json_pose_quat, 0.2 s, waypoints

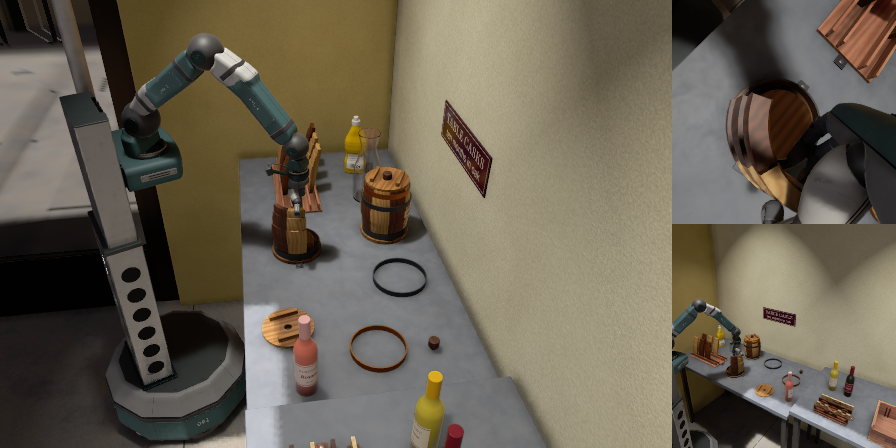R 384 -399 167, -23 -57 -79, 37 70 -61, 25, tips 16 19 107, 16 74 107, 6 43 73. Base. Camera -247 -1673 1169, 42 70 -58, 86 -51 1
{"arm": {"position": [0.384, -0.399, 0.167], "rotation": [0.052, -0.217, -0.920, 0.322], "gripper": 0.025, "thumb": [0.016, 0.019, 0.107], "index": [0.016, 0.074, 0.107], "middle": [0.006, 0.043, 0.073]}, "base": [0.000, 0.000, 0.000]}

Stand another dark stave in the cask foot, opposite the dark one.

{"arm": {"position": [0.384, -0.398, 0.187], "rotation": [0.051, -0.217, -0.921, 0.321], "gripper": 0.026, "thumb": [0.016, 0.018, 0.107], "index": [0.017, 0.074, 0.106], "middle": [0.006, 0.044, 0.073]}}
